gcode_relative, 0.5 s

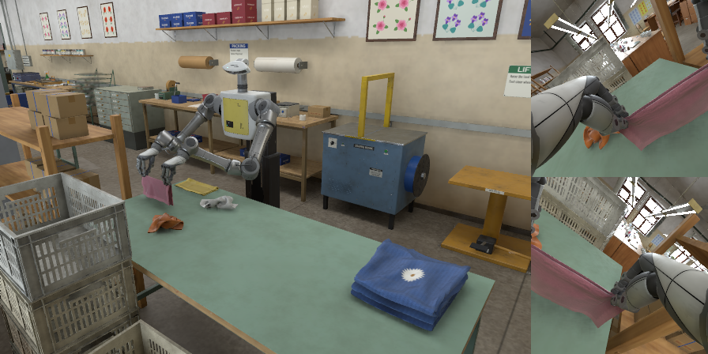R 715 -126 940, 27 0 -96, 96 0 27, 1, tips 17 39 135, 24 56 136, 8 56 137, -11 51 131. L 714 78 938, 28 0 -96, -96 0 -28, 0, tips 17 -39 135, 25 -55 136, 8 -56 137, -11 -52 132. Base. Camera 1750 1651 1600, -71 -62 -33, -65 76 -1

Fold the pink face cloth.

T1 G91 G1 X-2.7 Y0.1 Z-8.0 A0.2 B-1.9 C-0.2 S0.0
T2 G91 G1 X-2.7 Y0.5 Z-7.4 A-0.1 B-1.8 C0.2 S0.0
